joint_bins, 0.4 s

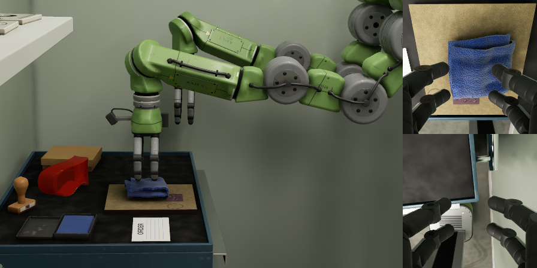R joints 0 18 80 13 122 145 -149, 593 -193 116, -1 0 -100, 3 -100 0, 41, tips 18 -28 146, 18 28 146, -18 28 147, -18 -28 146. L joints 1 35 55 13 133 130 -133, 653 207 76, -1 0 -100, 8 -100 0, 48, tips 18 32 146, 18 -32 146, -18 -32 146, -18 32 146. Torso joints 769. Camera 483 1643 518, 3 -97 -24, -100 -4 2

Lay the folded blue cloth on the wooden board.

128 128 128 128 128 128 128 82 128 128 128 128 128 128 128 128 128 128 128 128 128 138 131 120 122 137 122 97 128 128 128 128 128 128 128 128 128 128 128 128 128
